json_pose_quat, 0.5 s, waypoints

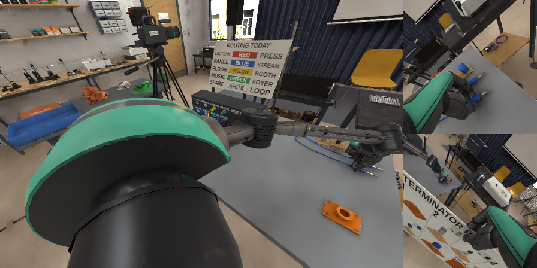R 582 -330 372, -6 0 -100, 71 70 -4, 0, tips 15 40 124, 22 52 126, 4 51 123, -13 48 122, -27 49 108. L 697 174 15, 1 -3 -100, -94 -35 0, 10, tips 15 -34 124, 23 -59 125, 6 -59 125, -10 -40 62, -21 -40 56. Base. Head 69 37. Camera 72 81 479, 23 74 -63, 93 -36 -9
{"right": {"position": [0.582, -0.330, 0.372], "rotation": [0.029, -0.386, -0.922, 0.012], "gripper": 0.000, "thumb": [0.015, 0.040, 0.124], "index": [0.022, 0.052, 0.126], "middle": [0.004, 0.051, 0.123], "ring": [-0.013, 0.048, 0.122], "little": [-0.027, 0.049, 0.108]}, "left": {"position": [0.697, 0.174, 0.015], "rotation": [0.010, 0.821, -0.570, 0.015], "gripper": 0.010, "thumb": [0.015, -0.034, 0.124], "index": [0.023, -0.059, 0.125], "middle": [0.006, -0.059, 0.125], "ring": [-0.010, -0.040, 0.062], "little": [-0.021, -0.040, 0.056]}, "base": [0.000, 0.000, 0.000], "head": [1.204, 0.652]}

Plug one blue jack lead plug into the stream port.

{"right": {"position": [0.582, -0.330, 0.373], "rotation": [0.030, -0.385, -0.922, 0.014], "thumb": [0.015, 0.072, 0.107], "index": [0.018, 0.029, 0.113], "middle": [0.005, 0.046, 0.121], "ring": [-0.011, 0.042, 0.118]}, "left": {"position": [0.662, 0.174, 0.053], "rotation": [0.094, 0.828, -0.552, -0.037], "gripper": 0.000, "thumb": [0.018, -0.054, 0.117], "index": [0.022, -0.049, 0.122], "middle": [0.006, -0.050, 0.121], "ring": [-0.010, -0.041, 0.057], "little": [-0.021, -0.041, 0.053]}, "base": [0.000, 0.000, -0.001], "head": [1.203, 0.651]}
